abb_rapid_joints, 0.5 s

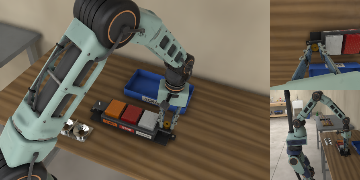R joints 32 36 6 101 -5 43 -34, 480 -226 933, 0 0 -100, -19 98 0, 26. Torso joints 396. Base. Camera -139 -317 1660, 69 25 -68, 38 -93 4
MoveAbsJ [31.7,35.7,6.4,101.0,-5.1,43.3,-33.6], vmax, fine, tool0;
g_MoveTo 26.2;
Set_torso [396.3];
Set_base [0.0,0.0,0.0];

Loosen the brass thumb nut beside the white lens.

MoveAbsJ [44.4,37.5,23.0,101.3,-18.9,45.0,-91.5], vmax, fine, tool0;
g_MoveTo 0.0;
